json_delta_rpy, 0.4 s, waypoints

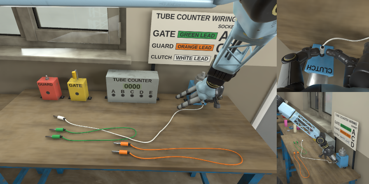R 988 -55 855, 42 21 -88, -64 76 -12, 17, tips 0 -21 158, 30 124 157, 0 19 160, -30 123 159. Base. Camera 237 -231 1342, 65 53 -54, 65 -76 4

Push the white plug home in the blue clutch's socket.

{"arm": {"position": {"x": -12.8, "y": -10.3, "z": -9.2}, "rotation": {"roll": 0.6, "pitch": -0.6, "yaw": 7.1}, "thumb": {"thumb_x": 0.0, "thumb_y": -0.1, "thumb_z": 0.8}, "index": {"index_x": 0.0, "index_y": 0.4, "index_z": -0.4}, "middle": {"middle_x": 0.0, "middle_y": 0.8, "middle_z": 0.4}, "ring": {"ring_x": 0.0, "ring_y": 2.2, "ring_z": -2.1}}, "base": {"forward": 0.3, "left": 0.0, "turn_left": 0.0}}
